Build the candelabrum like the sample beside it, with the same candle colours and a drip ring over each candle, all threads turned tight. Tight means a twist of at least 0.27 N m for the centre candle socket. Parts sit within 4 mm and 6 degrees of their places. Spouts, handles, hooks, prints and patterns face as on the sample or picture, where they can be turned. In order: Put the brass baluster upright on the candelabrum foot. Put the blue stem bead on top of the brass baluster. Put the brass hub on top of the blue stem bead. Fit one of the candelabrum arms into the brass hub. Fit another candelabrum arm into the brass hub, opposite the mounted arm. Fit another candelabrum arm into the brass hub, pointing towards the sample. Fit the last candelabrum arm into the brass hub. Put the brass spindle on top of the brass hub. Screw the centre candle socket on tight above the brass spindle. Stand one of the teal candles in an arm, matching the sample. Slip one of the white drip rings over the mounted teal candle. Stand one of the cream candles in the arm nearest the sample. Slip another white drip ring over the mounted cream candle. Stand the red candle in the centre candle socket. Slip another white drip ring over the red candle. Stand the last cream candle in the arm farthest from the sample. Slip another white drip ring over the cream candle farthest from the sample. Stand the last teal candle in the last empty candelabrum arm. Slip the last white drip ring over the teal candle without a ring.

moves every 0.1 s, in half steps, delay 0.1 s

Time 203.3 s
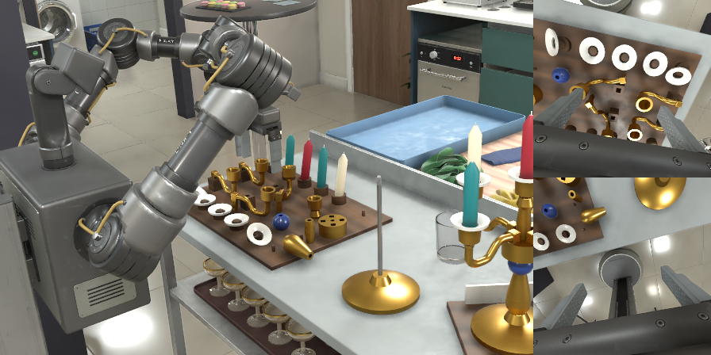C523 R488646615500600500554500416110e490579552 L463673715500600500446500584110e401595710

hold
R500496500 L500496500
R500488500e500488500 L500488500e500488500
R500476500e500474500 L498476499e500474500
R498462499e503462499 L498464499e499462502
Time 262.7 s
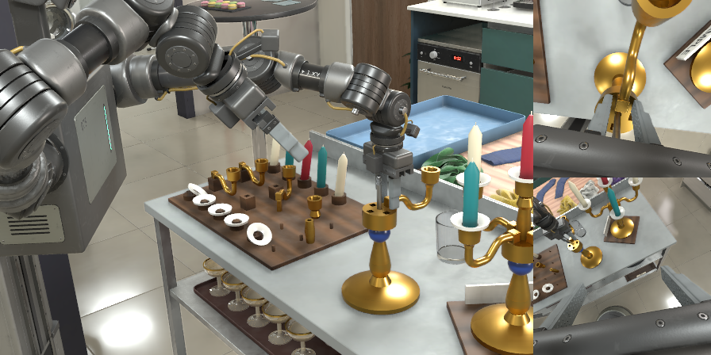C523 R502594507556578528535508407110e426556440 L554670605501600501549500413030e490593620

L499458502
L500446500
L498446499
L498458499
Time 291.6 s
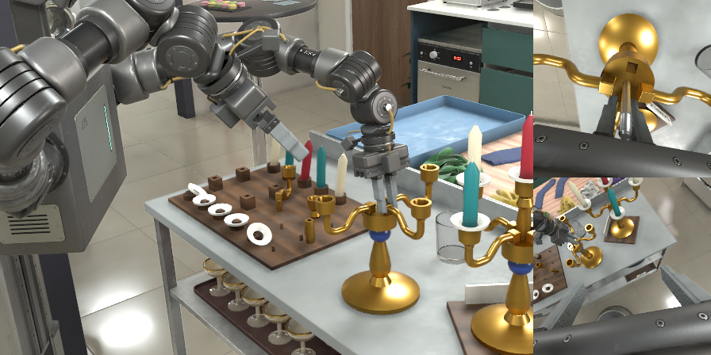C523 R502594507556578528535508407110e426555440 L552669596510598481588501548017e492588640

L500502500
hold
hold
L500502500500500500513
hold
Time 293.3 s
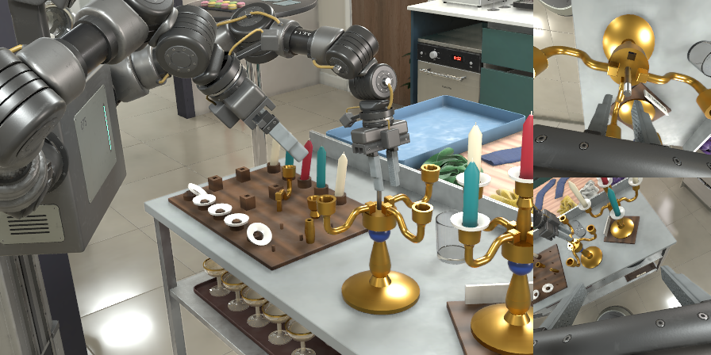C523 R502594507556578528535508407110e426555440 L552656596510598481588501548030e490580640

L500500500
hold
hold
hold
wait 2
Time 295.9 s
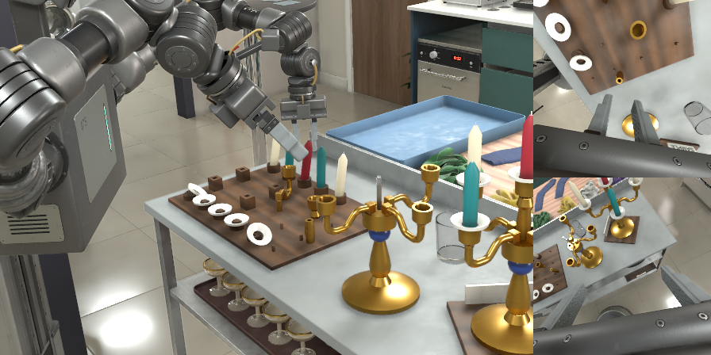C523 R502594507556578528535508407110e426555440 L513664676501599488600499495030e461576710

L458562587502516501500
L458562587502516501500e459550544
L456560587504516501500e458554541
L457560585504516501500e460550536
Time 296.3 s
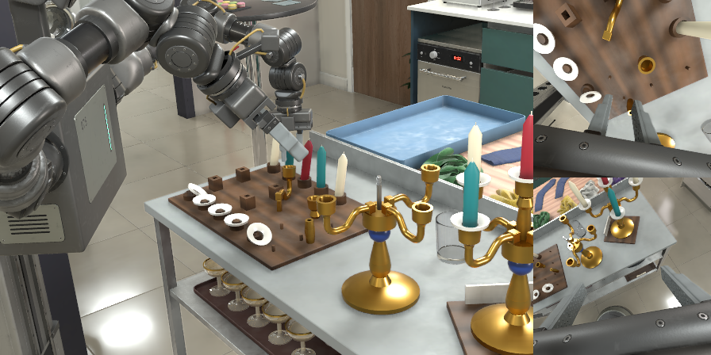C523 R502594507556578528535508407110e426555440 L504677695499599489599500483030e452585721

L457562583502516501500e458550533
L462562576502514501500
L473558552502510501500
L488548526
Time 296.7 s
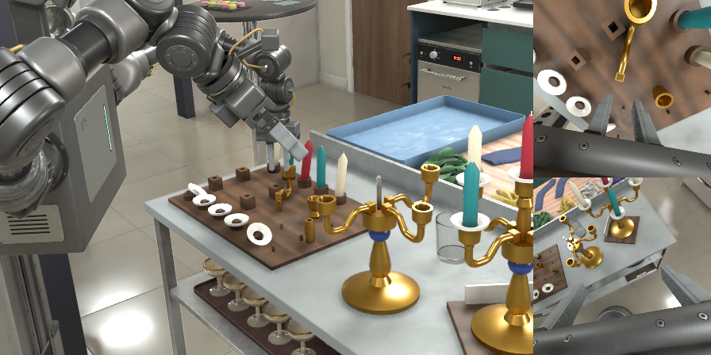C523 R502594507556578528535508407110e426555440 L495690711497600491596501473030e443596728

L496528507
hold
hold
L501498498
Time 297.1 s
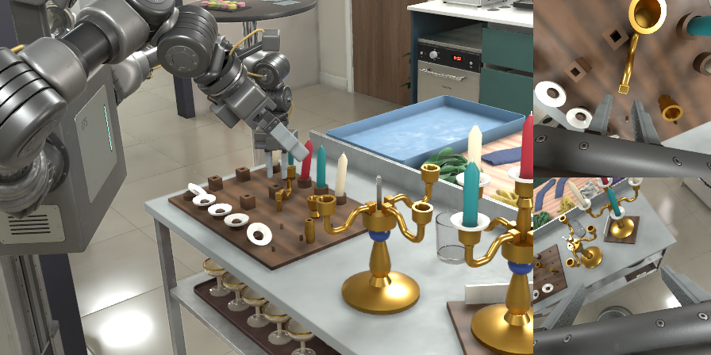C523 R502594507556578528535508407110e426555440 L494695713496600491596501471030e443599728

hold
hold
hold
L503500499
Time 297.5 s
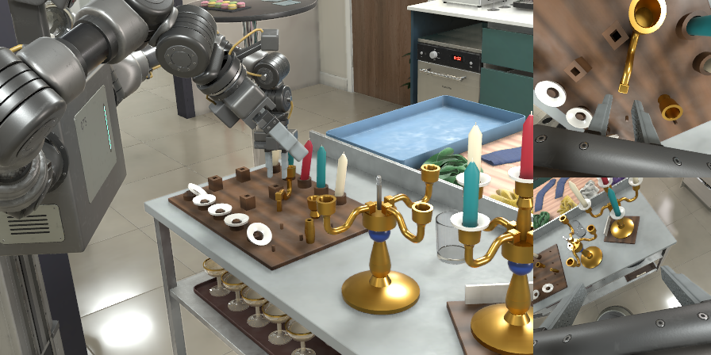C523 R502594507556578528535508407110e426555440 L494695713497600491596501472030e443598728

hold
hold
hold
L499524502e502522501
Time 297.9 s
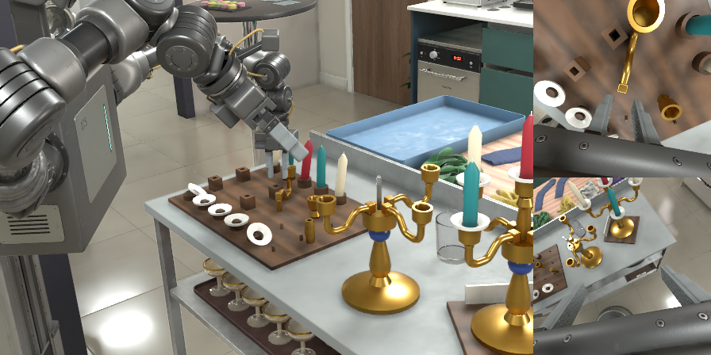C523 R502594507556578528535508407110e426555440 L495695713497600491596501472030e443598728

L499546502e504538501
L497558501498500499500e506534495
L500556500
L501546498
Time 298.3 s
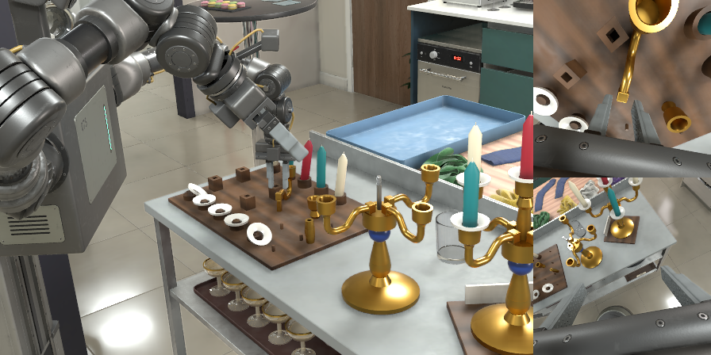C523 R502594507556578528535508407110e426555440 L495704713497599490596500471030e444604728

L499534497
L499516497
hold
hold
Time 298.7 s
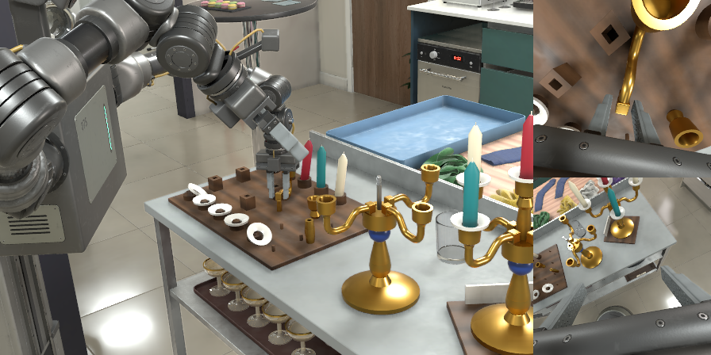C523 R502594507556578528535508407110e426555440 L494710713497599490596500471030e446607727

L500500500500500500480
hold
hold
hold
hold
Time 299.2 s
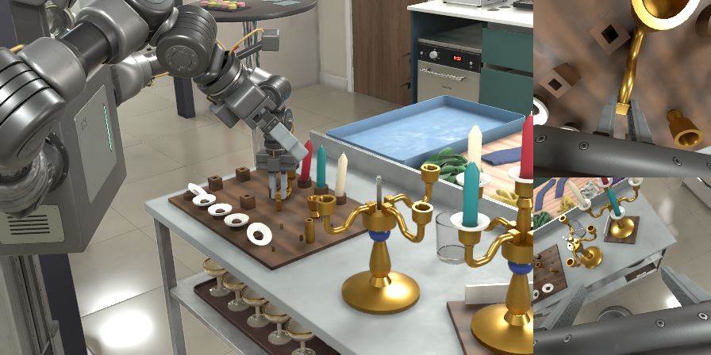C523 R502594507556578528535508407110e426555440 L495710713497599490596500471017e446607727

hold
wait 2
L500476500
L500452500
L503436497
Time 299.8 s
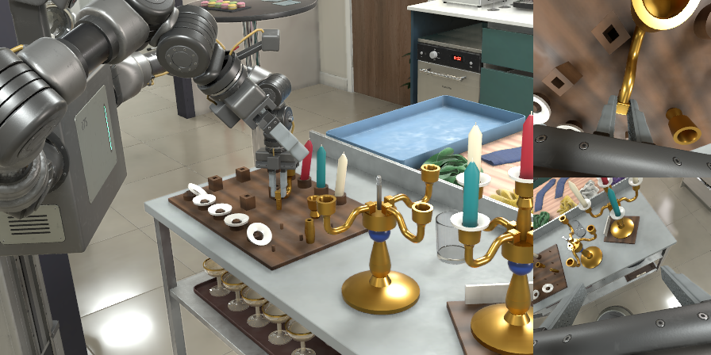C523 R502594507556578528535508407110e426555440 L495706713497599490596500471017e444605728

L503434490502498501500
L516438467502492501500
L529448440504488501500
L540454418504484501500
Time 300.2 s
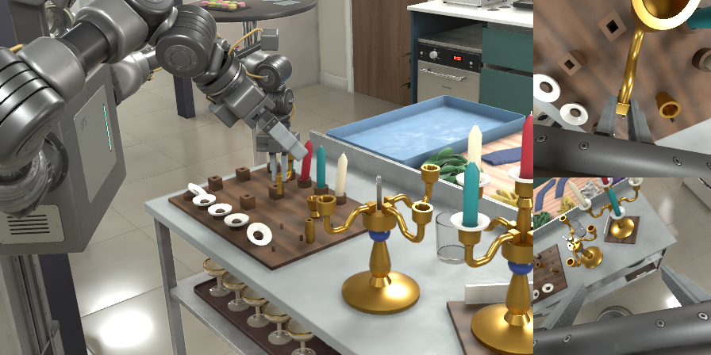C523 R502594507556578528535508407110e426555440 L497695708497599490597500475017e444602728

L545454411504482501500e556474463
L546454407504480501500e559472458
L544456407504480501500e561474452
L543456409502480501500e561468446
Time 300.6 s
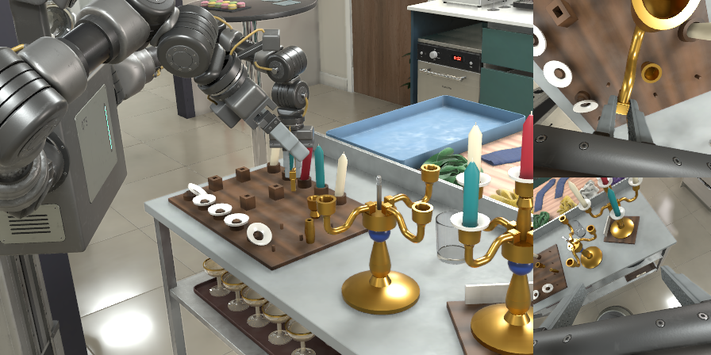C523 R502594507556578528535508407110e426555440 L506685690497600493599502489017e455597721

L545454409502480501500e558456441
L545454409503480499500e558460434
L543456409504480499500e556460429
L543454409504480501500e554458422
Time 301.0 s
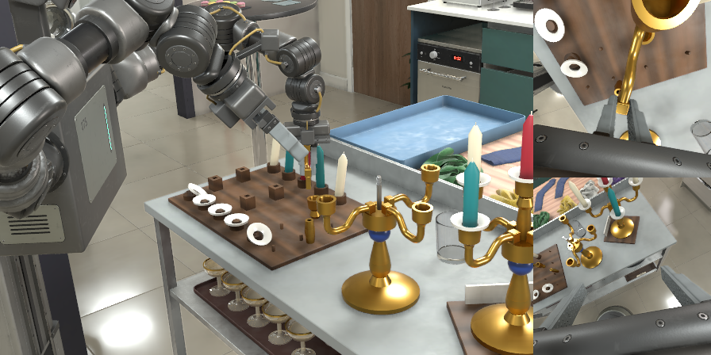C523 R502594507556578528535508407110e426555440 L515676671498600494600502504017e467589709

L545454409504480501500e550462419
L545456409504482499500e546462414
L546454407504482499500e542458406
L543454409504480499500e538466405
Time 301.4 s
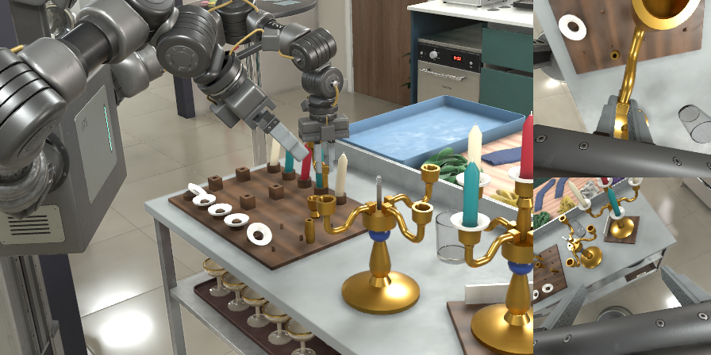C523 R502594507556578528535508407110e426555440 L525667651498600496598502518017e478581692

L543456409503480499500e535472402
L546460407503480499500e527466393
L546466407503480499500e526474384
L547476404504480499500
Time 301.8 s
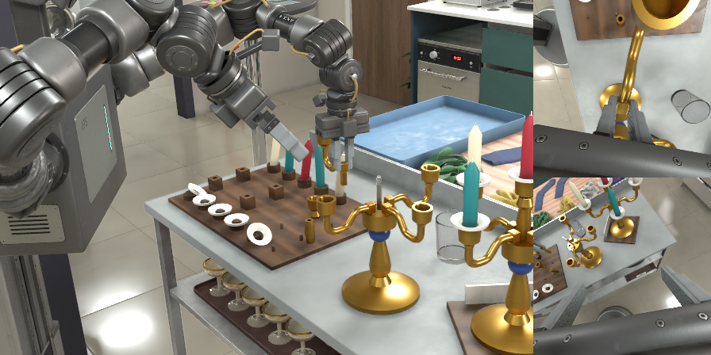C523 R502594507556578528535508407110e426555440 L534659632499600498595502533017e485574671

L547486404504480499500
L543496411503482499500
L537504423503484499500
L526514450503490499500
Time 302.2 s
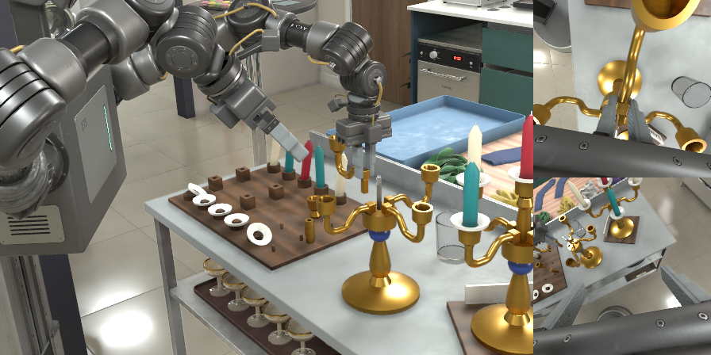C523 R502594506556578528535508407110e426555440 L544657613499600499589501545017e489576645

L512522476
L503516497501498498500
L499506502
hold
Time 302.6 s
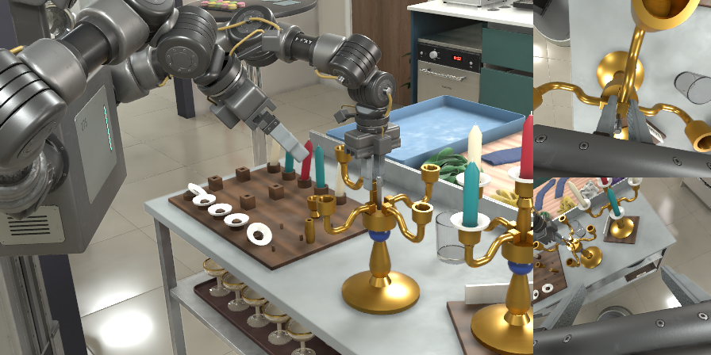C523 R502594507556578528535508407110e426555440 L546660608500600500587500549017e490581634

hold
L498498499501500503500
hold
hold
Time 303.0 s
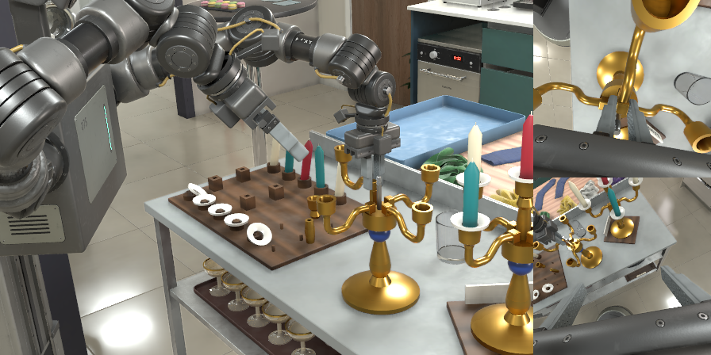C523 R502594507556578528535508407110e426555440 L546660607499600500587500549017e490581634

hold
hold
hold
L497498503
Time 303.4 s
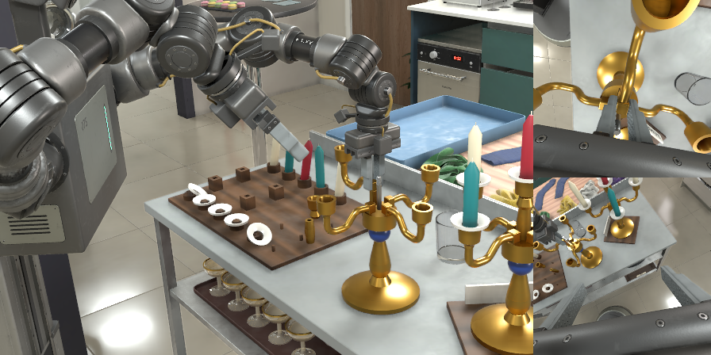C523 R502594507556578528535508407110e426555440 L546660608499600500587501549017e490581634

hold
hold
hold
L496498501500498500500
L496500499
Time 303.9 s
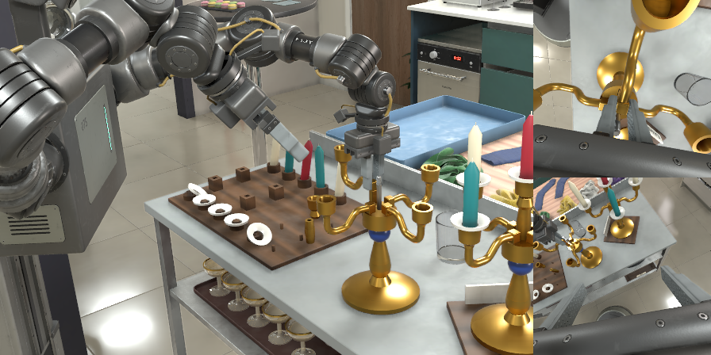C523 R502594507556578528535508407110e426555440 L546660608499600500587500549017e490581634

L496502499500498500500
L498506499
L499508502
L499508502
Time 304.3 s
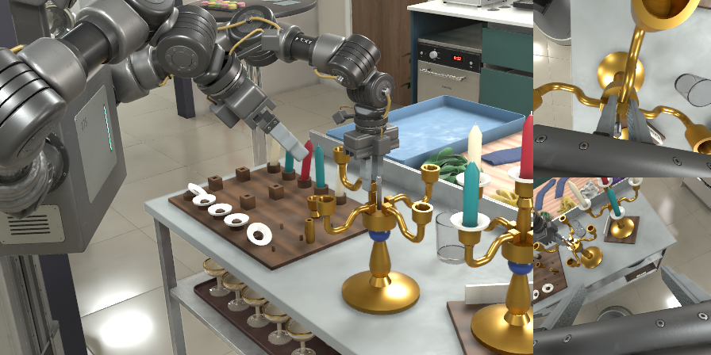C523 R502594507556578528535508407110e426555440 L546661608500600500587500550017e490581635

hold
hold
hold
hold
L497500501502500501500
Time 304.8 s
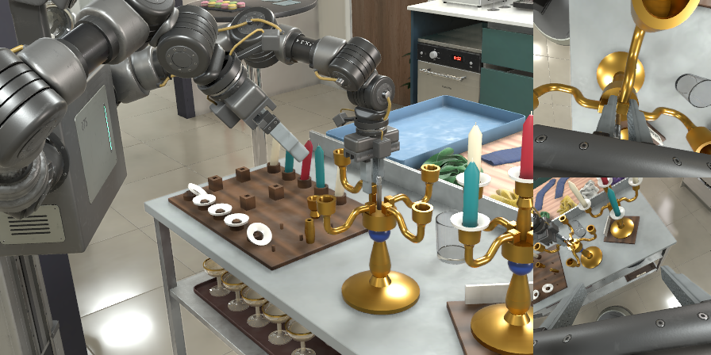C523 R502594507556578528535508407110e426555440 L546662608500600500587500550017e491582636

L496500499
hold
hold
L498518499
L498536499
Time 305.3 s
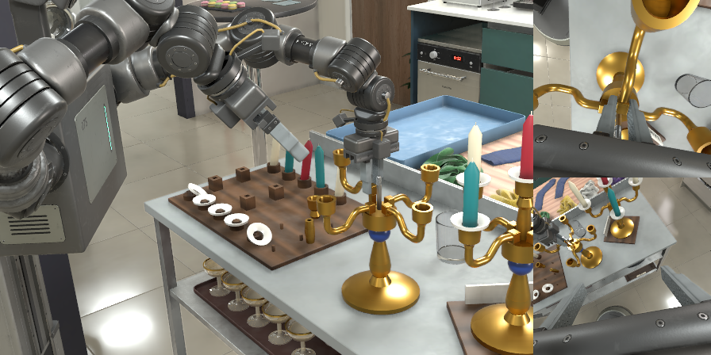C523 R502594507556578528535508407110e426555440 L546662608500600500587500550017e491582635

L498538499
L498526499
L498514499
hold
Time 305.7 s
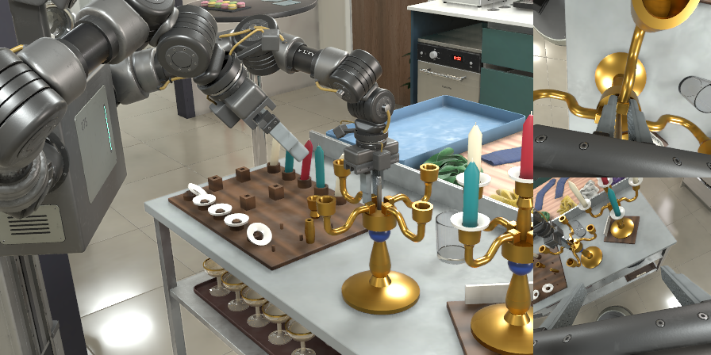C523 R502594507556578528535508407110e426555440 L546669608500600500587500550017e492586636

hold
hold
hold
L500504500500500500513
hold
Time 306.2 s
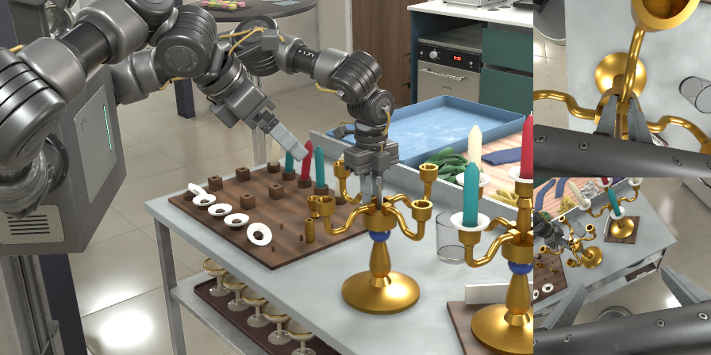C523 R502594507556578528535508407110e426555440 L545669608500600500587500550017e492587636

hold
hold
hold
hold
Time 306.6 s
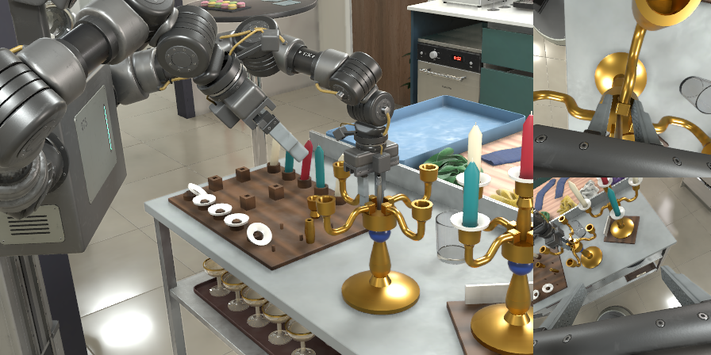C523 R502594507556578528535508407110e426555440 L545670607500600500587500550030e492587636

L497490501
L497476501
L500458500
L500446500
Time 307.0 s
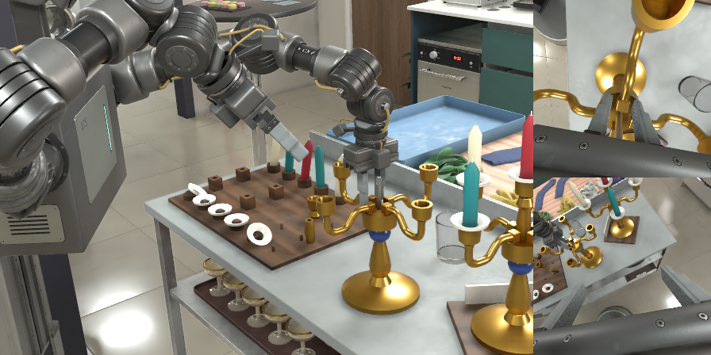C523 R502594507556578528535508407110e426555440 L545667608500600500587500550030e491586636

L500446500
L500456500
L498474499
hold
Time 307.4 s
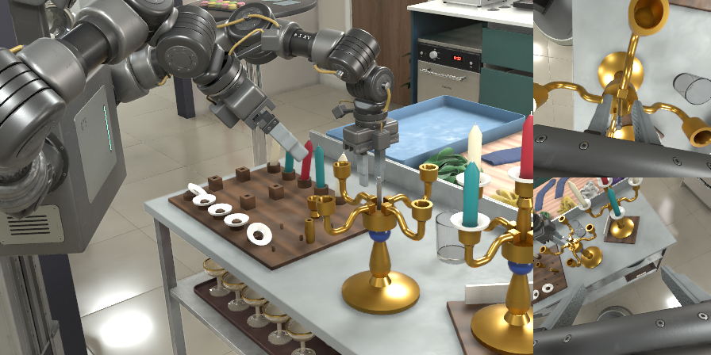C523 R502594507556578528535508407110e426555440 L545657607500600500587500550030e490580635

hold
hold
L500500500
L497498503500500500511e498488508
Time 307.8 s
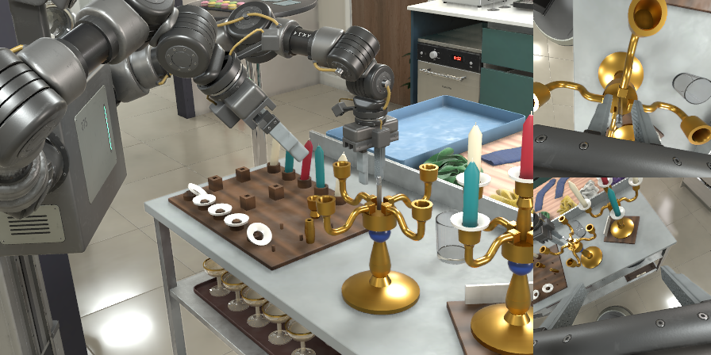C523 R502594507556578528535508407110e426555440 L545656608500600500587500550030e490579634

L488488519e494472534
L477478539e489458562
L466466563
L455458578500498500500
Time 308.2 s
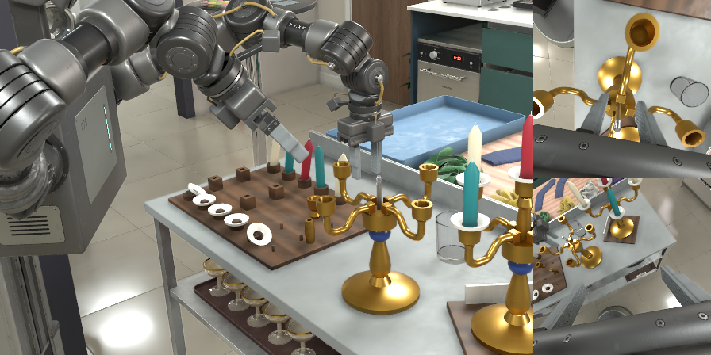C523 R502594506556578528535508407110e426555440 L542654612500600500587500550041e488574641

L450456587
L450464587e463452599
L450492585499498502500e462466595
L450522579e469494593
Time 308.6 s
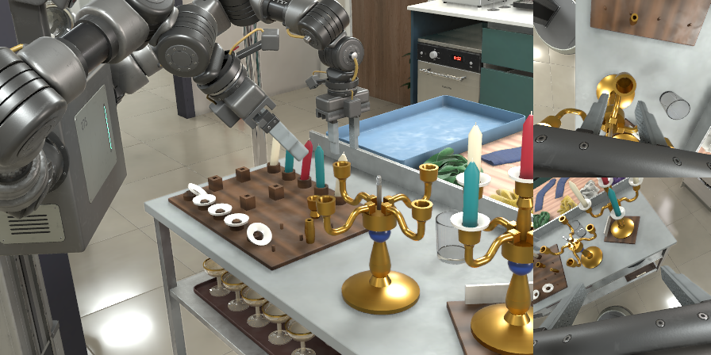C523 R502594507556578528535508407110e426555440 L532646630501600500586499551041e483564662

L458558567
L468580557500498500500
L473592552
L472592548
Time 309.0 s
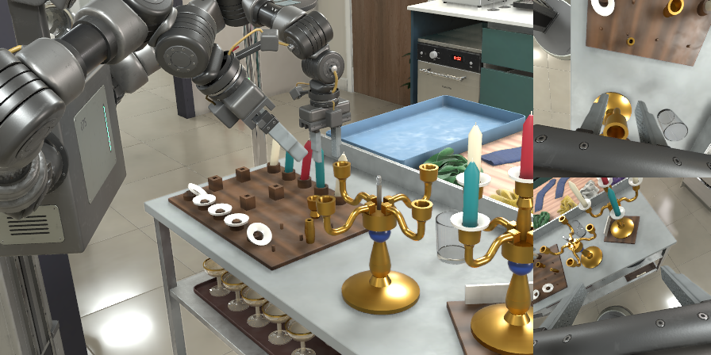C523 R502594507556578528535508407110e426555440 L524659644500600500585500552041e479568680

L471590545
L471590545500498500500
L471592545e493572548
L473592546500498500500e493576544
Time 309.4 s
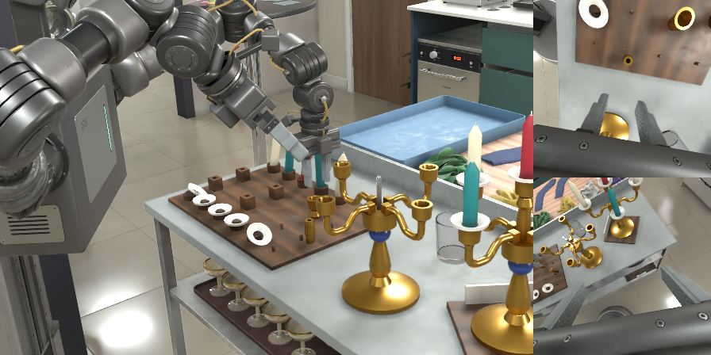C523 R502594507556578528535508407110e426555440 L517680655500600500585500553041e477584693

L474590544e491566535
L477586539e492556525
L484572524e495540515
L493550510e501530504
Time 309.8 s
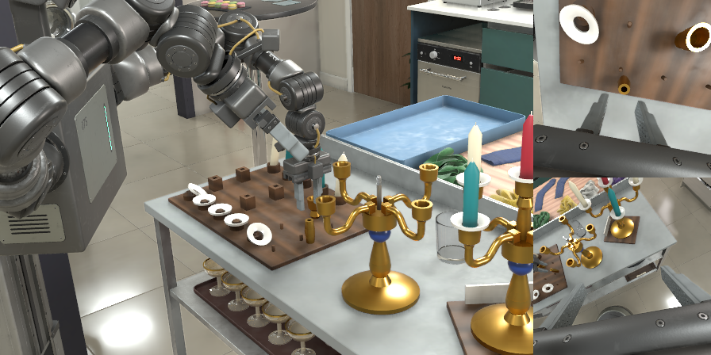C523 R502594507556578528535508407110e426555440 L513697663500600500584500554041e476594698

L497524501
L500508500
hold
hold
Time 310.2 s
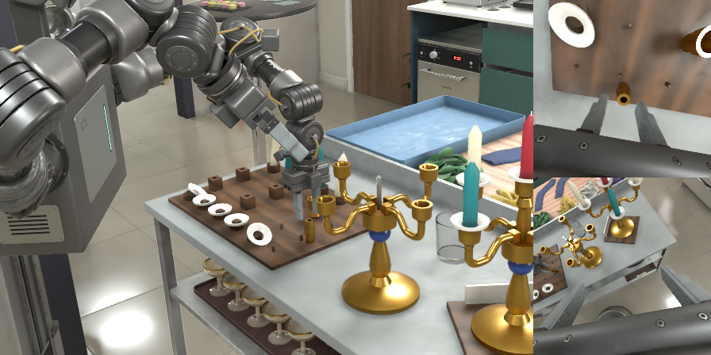C523 R502594507556578528535508407110e426555440 L513701663500600500584500554041e476598699

hold
hold
hold
L503498499
L503498499
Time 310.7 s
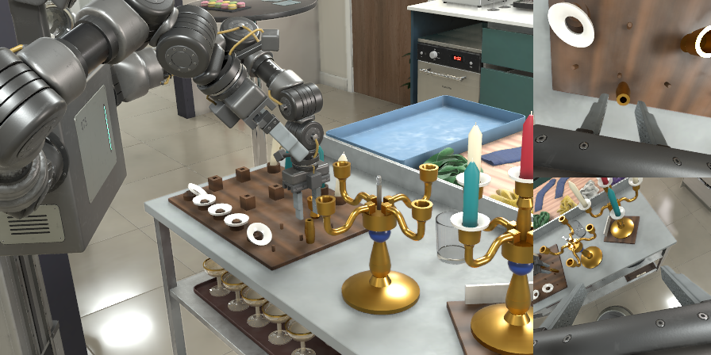C523 R502594507556578528535508407110e426555440 L513701663500600500584500554041e476598699

L501498498
hold
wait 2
L502514501
L501530503
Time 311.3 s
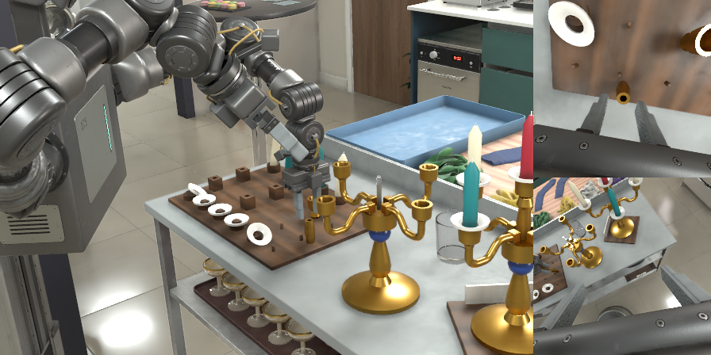C523 R502594507556578528535508407110e426555440 L513701663500600500584500554041e476598699

L501538503
L499538502
L500532500
L500522500
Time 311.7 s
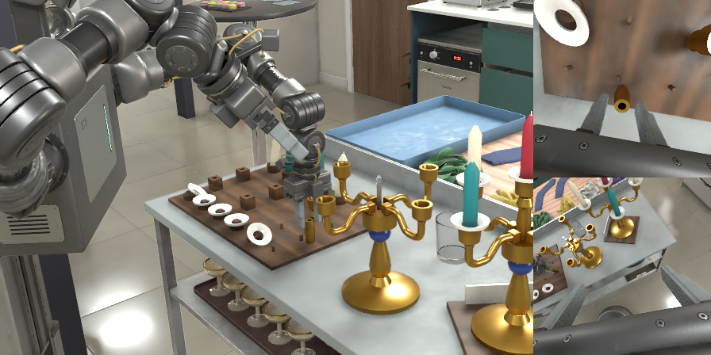C523 R502594507556578528535508407110e426555440 L513708663500600500584500554041e477602698

L500510500
L498504499
hold
L500500500500500500482
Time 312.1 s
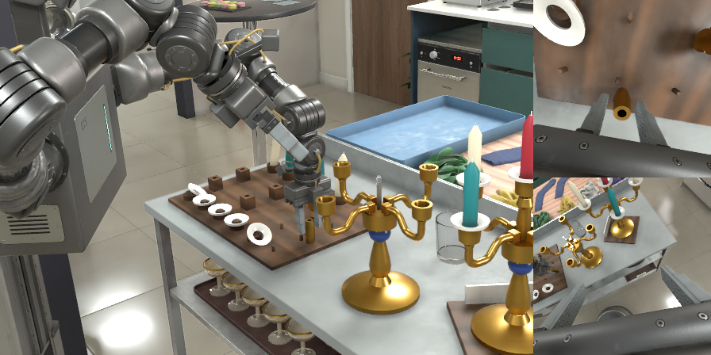C523 R502594507556578528535508407110e426555440 L513711663500600500584500554041e478605697

hold
hold
hold
hold
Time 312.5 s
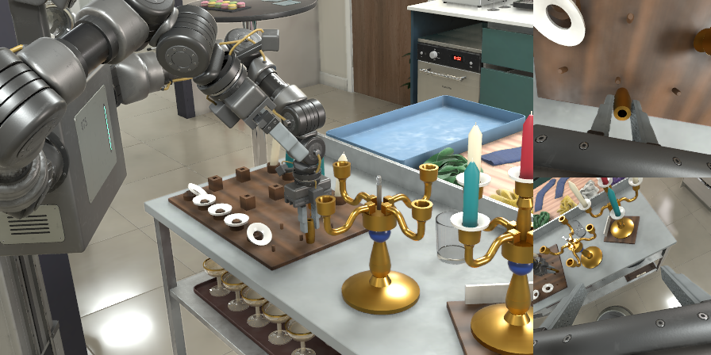C523 R502594507556578528535508407110e426555440 L513711663500600500584500554025e478605697

hold
L500476500500500500495
L501450498
L506432494
L513422485
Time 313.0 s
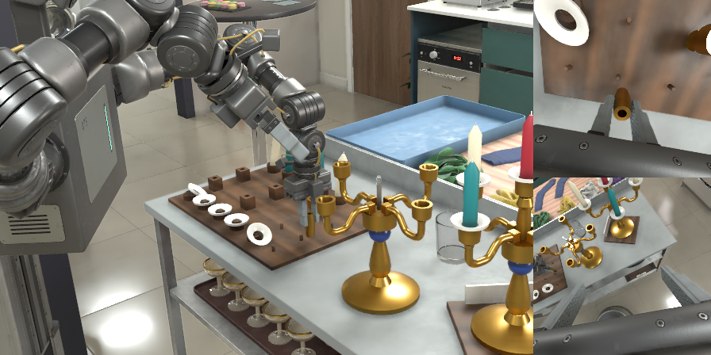C523 R502594507556578528535508407110e426555440 L513705663500600500584500554025e477602698

L525410474
L534402466
L539398464500502500500
L539398464
